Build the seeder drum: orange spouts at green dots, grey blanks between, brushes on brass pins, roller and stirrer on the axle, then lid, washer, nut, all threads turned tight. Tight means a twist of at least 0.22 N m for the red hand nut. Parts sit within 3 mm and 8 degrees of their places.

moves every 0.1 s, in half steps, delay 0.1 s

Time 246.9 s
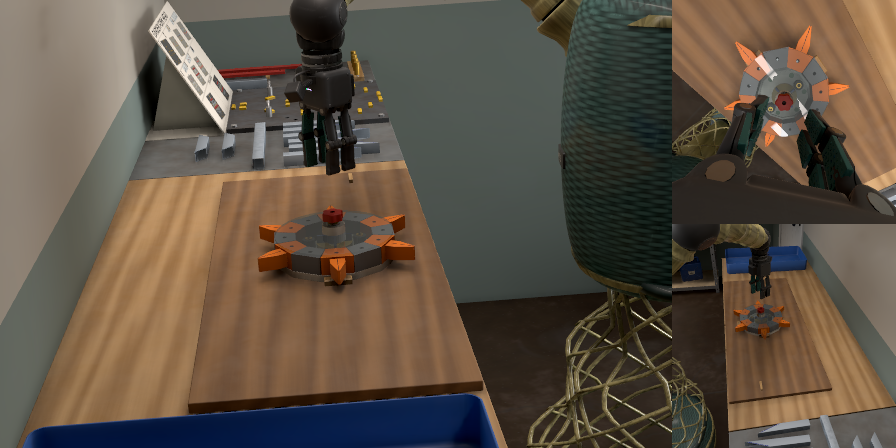C521 R492630656501600500441500581050e533525758

hold
hold
hold
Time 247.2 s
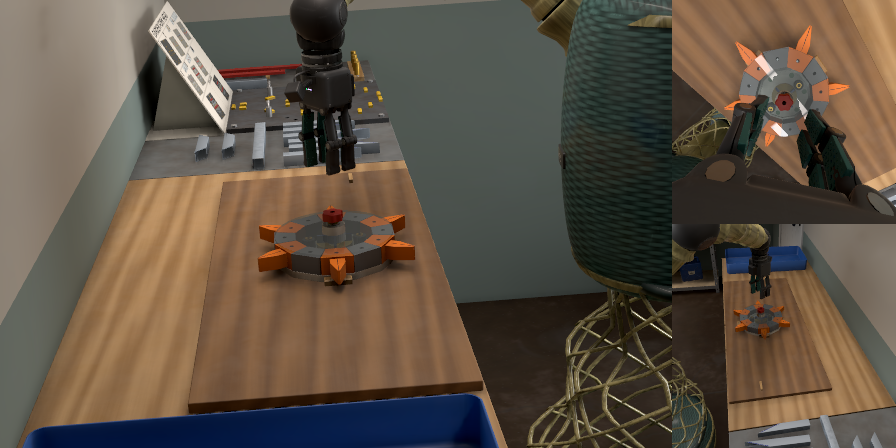C521 R492630656501600500441500581050e533525758

done
